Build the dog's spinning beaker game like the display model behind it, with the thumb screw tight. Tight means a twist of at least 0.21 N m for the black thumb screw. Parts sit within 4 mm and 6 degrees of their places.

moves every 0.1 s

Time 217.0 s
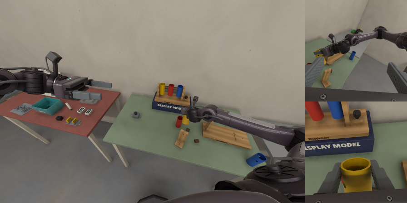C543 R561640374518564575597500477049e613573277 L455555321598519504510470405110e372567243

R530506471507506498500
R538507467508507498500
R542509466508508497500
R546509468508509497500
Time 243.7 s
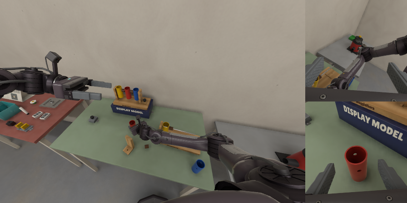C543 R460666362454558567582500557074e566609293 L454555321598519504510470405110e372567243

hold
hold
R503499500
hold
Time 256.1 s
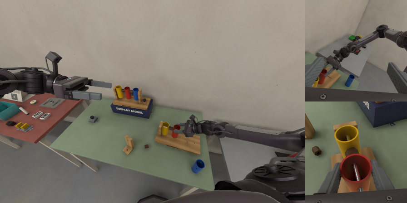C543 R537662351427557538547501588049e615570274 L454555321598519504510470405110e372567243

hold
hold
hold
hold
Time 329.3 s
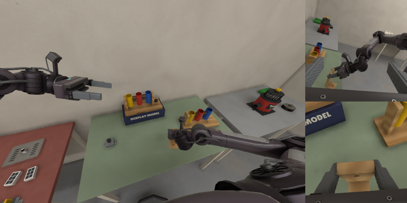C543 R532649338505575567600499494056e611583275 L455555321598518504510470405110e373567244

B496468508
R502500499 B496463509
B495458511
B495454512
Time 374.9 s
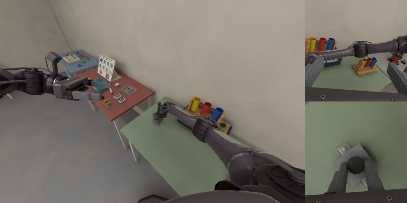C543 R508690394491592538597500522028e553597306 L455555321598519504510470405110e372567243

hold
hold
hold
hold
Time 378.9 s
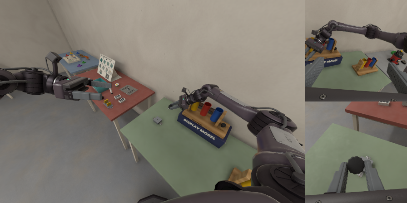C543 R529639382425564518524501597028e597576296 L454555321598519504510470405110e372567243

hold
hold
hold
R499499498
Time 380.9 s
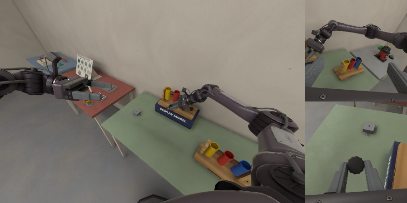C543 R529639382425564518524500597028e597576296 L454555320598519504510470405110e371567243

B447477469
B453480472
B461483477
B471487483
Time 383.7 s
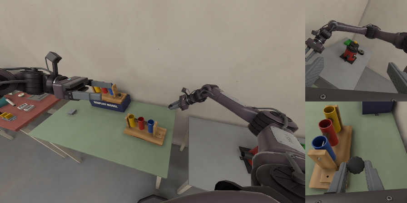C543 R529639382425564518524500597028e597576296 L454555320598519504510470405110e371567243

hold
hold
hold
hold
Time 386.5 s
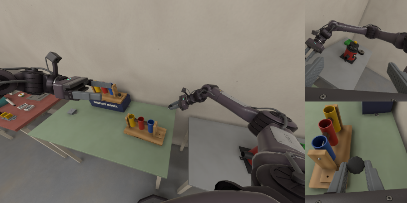C543 R529639382425564518524500597028e597576296 L454555321598519504510470405110e372567243

hold
hold
hold
hold
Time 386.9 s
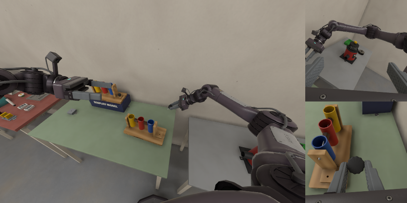C543 R529639382425564518524500597028e597576296 L454555321598519504510470405110e372567243

hold
R498504494500498498500
R496511489499496495500
R493521481498492491500
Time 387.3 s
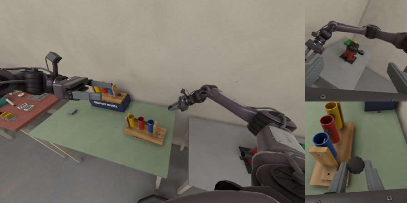C543 R528642380427567516521500598028e596576297 L454555321598519504510470405110e372567243

R492531473498489488500
R491538468499486485500
R489541465499485483500
R489542465500484482500
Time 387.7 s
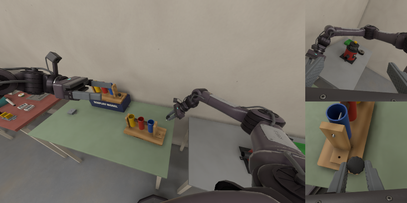C543 R524658367441581501501500600028e592578300 L454555321598519504510470405110e372567243

R490542467501485483500
R487539476502488487500
R485534485501492491500
R487524494501496495500
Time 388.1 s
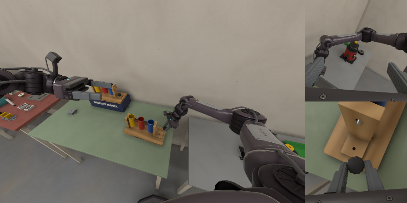C543 R520674358458591493484500599028e584582304 L454555321598519504510470405110e372567243

R491514499
R496506499
hold
hold
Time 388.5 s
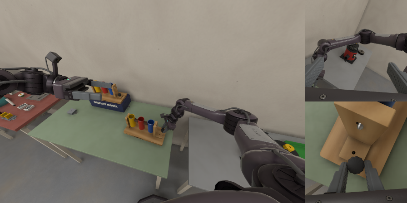C543 R517680357461592493482500598028e581584305 L455555321598519504510470405110e372567243

R500499499
hold
hold
hold
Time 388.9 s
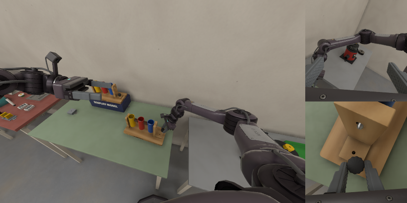C543 R516680357461592493482500598028e580584305 L454555321598519504510470405110e372567243

hold
hold
hold
hold
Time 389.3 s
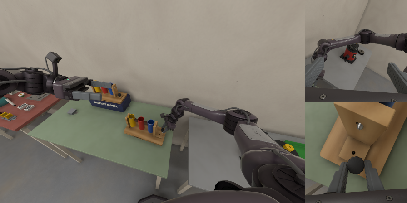C543 R516680357461592493482500598028e580584305 L454555321598519504510470405110e372567243

hold
hold
hold
hold
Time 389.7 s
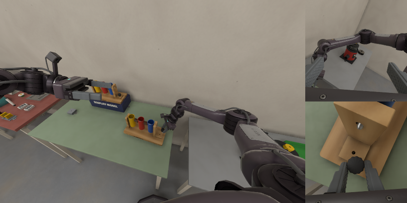C543 R516680357461592493482500598028e580584305 L454555321598519504510470405110e372567243

hold
hold
hold
hold
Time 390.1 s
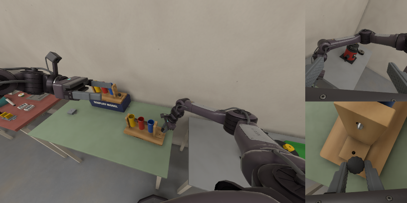C543 R516680357461592493482500598028e580584305 L454555321598519504510470405110e372567243

hold
hold
hold
hold
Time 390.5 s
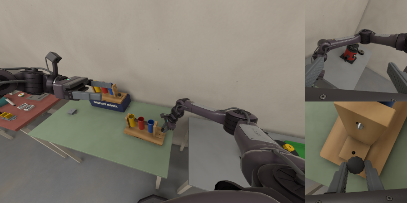C543 R516680357461592493482500598028e580584305 L454555321598519504510470405110e372567243

hold
hold
hold
hold
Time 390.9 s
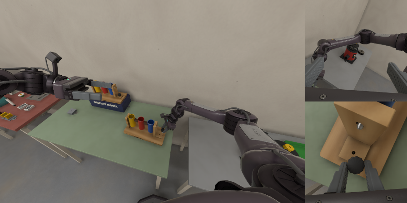C543 R516680357461592493482500598028e580584305 L454555321598519504510470405110e372567243

hold
hold
hold
hold
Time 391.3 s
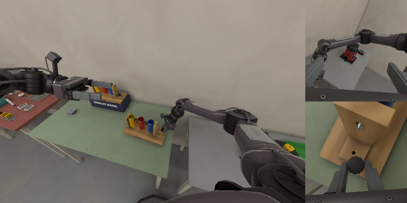C543 R516680357461592493482500598028e580584305 L454555321598519504510470405110e372567243

hold
hold
hold
hold
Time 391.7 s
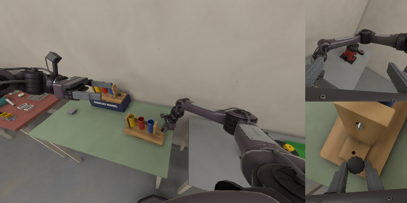C543 R516680357461592493482500598028e580584305 L454555321598519504510470405110e372567243

hold
hold
hold
hold
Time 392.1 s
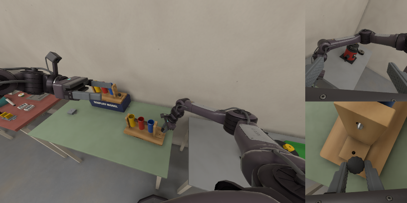C543 R516680357461592493482500598028e580584305 L454555321598519504510470405110e372567243

hold
hold
hold
hold
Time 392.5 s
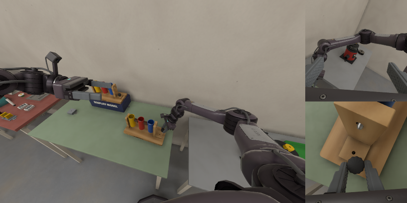C543 R516680357461592493482500598028e580584305 L454555321598519504510470405110e372567243

hold
hold
hold
hold
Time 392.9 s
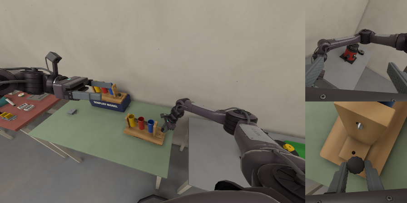C543 R516680357461592493482500598028e580584305 L454555321598519504510470405110e372567243

hold
hold
hold
hold
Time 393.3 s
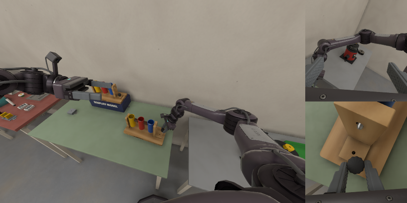C543 R516680357461592493482500598028e580584305 L454555321598519504510470405110e372567243

hold
hold
hold
hold
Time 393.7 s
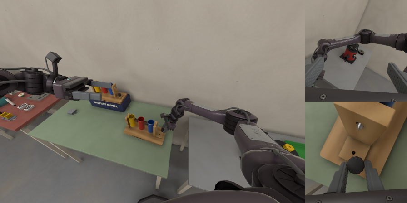C543 R516680357461592493482500598028e580584305 L454555321598519504510470405110e372567243

hold
hold
hold
hold
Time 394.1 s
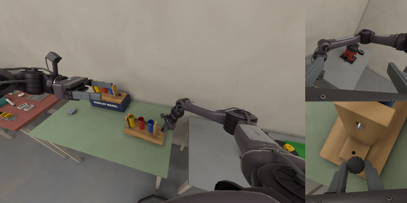C543 R516680357461592493482500598028e580584305 L454555321598519504510470405110e372567243

hold
hold
hold
hold
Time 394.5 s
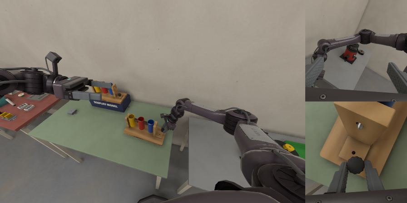C543 R516680357461592493482500598028e580584305 L454555321598519504510470405110e372567243

hold
hold
hold
hold
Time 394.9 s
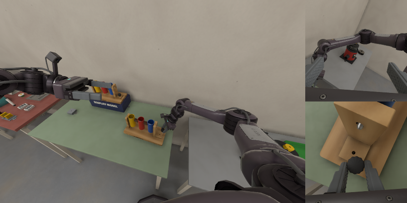C543 R516680357461592493482500598028e580584305 L454555321598519504510470405110e372567243

hold
hold
R499499498
R497500497
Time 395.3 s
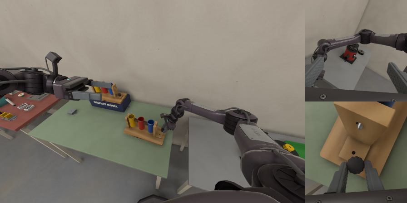C543 R516680357461592493482500598028e580584305 L454555321598519504510470405110e372567243

R495500496
R494500497
R495500497
R495500497500500499500
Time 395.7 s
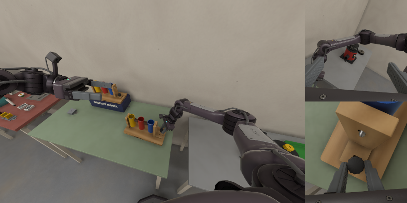C543 R514680356461592493482500598028e580584305 L454555321598519504510470405110e372567243

R495500496
R495500497
R495501497
R496501497
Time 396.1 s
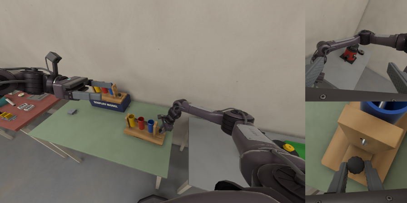C543 R512681355462592493482500598028e578585306 L454555321598519504510470405110e372567243

R498503497
R499504498
R500505499
R500504499
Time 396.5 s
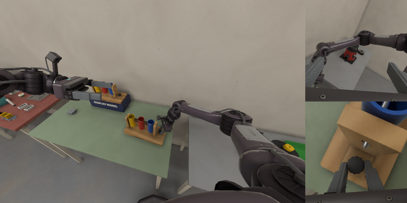C543 R511683355462592493482500598028e577586306 L454555321598519504510470405110e372567243

R500504499
R500505500
R500505499
R500504499
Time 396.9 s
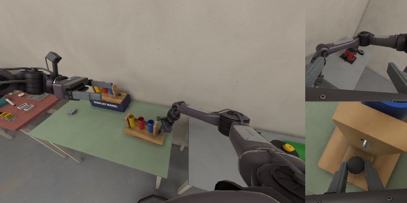C543 R511685355462592493482500598028e576587306 L454555321598519504510470405110e372567243

R501503499
hold
R500501499500500500500
hold
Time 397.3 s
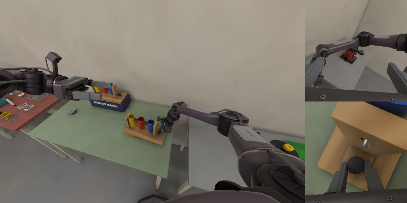C543 R511686356462592492482500598028e576587306 L454555321598519504510470405110e372567243

hold
hold
hold
hold
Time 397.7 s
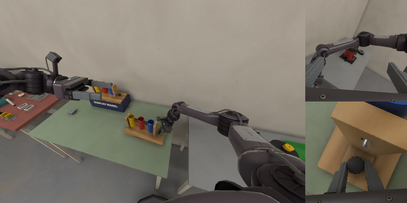C543 R511686356462592492482500598028e575587306 L454555321598519504510470405110e372567243

hold
hold
hold
hold
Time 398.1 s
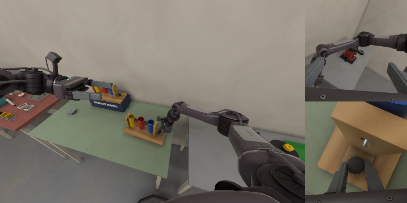C543 R511686356461592492482500598028e575587306 L454555321598519504510470405110e372567243

hold
hold
hold
hold
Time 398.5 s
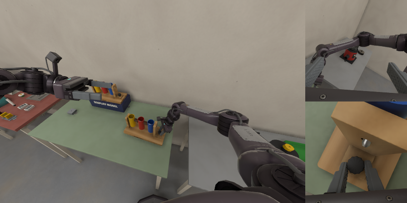C543 R511686356461592492482500598028e575587306 L454555321598519504510470405110e372567243

hold
hold
hold
hold
